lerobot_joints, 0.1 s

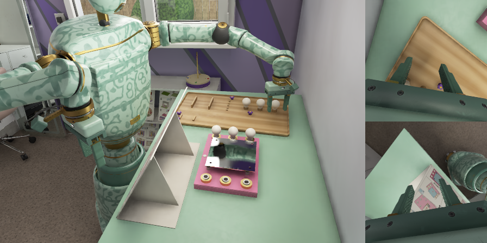R joints 141 77 -116 120 -117 121 100, 396 -373 281, 0 0 -100, -99 17 0, 53. L joints 101 36 -115 48 -96 84 -67, 632 384 93, 1 -2 -100, -78 -62 0, 58. Torso joints 275. Base. Camera 891 -660 700, -50 68 -54, 83 56 -7
{"right_j1.pos": 141.0, "right_j2.pos": 77.3, "right_j3.pos": -116.4, "right_j4.pos": 119.9, "right_j5.pos": -117.0, "right_j6.pos": 120.5, "right_j7.pos": 100.2, "right_grip.pos": 48, "left_j1.pos": 100.6, "left_j2.pos": 36.1, "left_j3.pos": -115.4, "left_j4.pos": 47.9, "left_j5.pos": -95.5, "left_j6.pos": 84.3, "left_j7.pos": -67.4, "left_grip.pos": 53, "t1.pos": 274.6, "forward.pos": 0.0, "left.pos": 0.0, "turn_left.pos": 0.0}

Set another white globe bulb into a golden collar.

{"right_j1.pos": 141.0, "right_j2.pos": 77.3, "right_j3.pos": -116.4, "right_j4.pos": 119.8, "right_j5.pos": -117.0, "right_j6.pos": 120.5, "right_j7.pos": 100.2, "right_grip.pos": 48, "left_j1.pos": 100.4, "left_j2.pos": 41.1, "left_j3.pos": -115.0, "left_j4.pos": 47.0, "left_j5.pos": -95.7, "left_j6.pos": 84.7, "left_j7.pos": -46.4, "left_grip.pos": 53, "t1.pos": 274.6, "forward.pos": 0.2, "left.pos": -0.1, "turn_left.pos": 0.0}
